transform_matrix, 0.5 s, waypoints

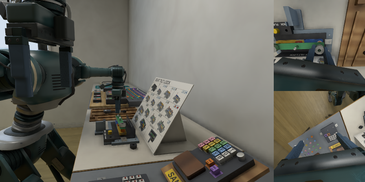R 334 -448 298, 0 0 -100, 0 100 0, 110. L 335 156 91, 0 -1 -100, -5 100 -1, 27. Base. Camera 518 -736 332, -9 99 -15, 100 9 1
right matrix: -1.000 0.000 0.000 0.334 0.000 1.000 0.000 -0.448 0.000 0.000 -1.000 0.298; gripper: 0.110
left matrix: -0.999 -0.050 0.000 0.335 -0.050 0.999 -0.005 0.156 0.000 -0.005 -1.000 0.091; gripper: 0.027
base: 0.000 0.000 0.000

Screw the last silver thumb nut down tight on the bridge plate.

right matrix: -1.000 0.000 0.000 0.334 0.000 1.000 0.000 -0.448 0.000 0.000 -1.000 0.297
left matrix: -0.998 -0.054 0.011 0.334 -0.054 0.999 -0.007 0.157 -0.011 -0.008 -1.000 0.082; gripper: 0.000
